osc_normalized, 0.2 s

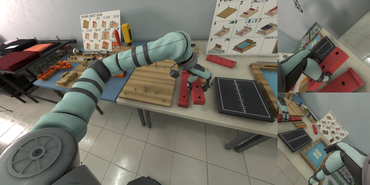R 539 -273 1085, 0 0 -100, 94 34 0, 81, tips 13 -10 103, 18 89 104, 3 90 105. L 553 75 918, 1 0 -100, -40 92 0, 31, tips 13 -17 104, 20 -61 106, 6 -61 106. Base. Head 36 35. Camera 202 51 1251, 49 49 -72, 57 -81 -16

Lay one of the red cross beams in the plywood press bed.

[-0.002, 0.000, 0.001, 0.000, 0.000, 0.000, -1.00, 0.000, 0.000, 0.000, 0.000, 0.000, 0.000, 0.000, 0.000, 0.000, -0.041, 0.128, 0.022, -0.007, 0.009, 0.208, 0.60, 0.000, 0.000, 0.000, 0.000, 0.000, 0.000, 0.000, 0.000, 0.000, 0.000, 0.000, 0.000, 0.000, 0.000]
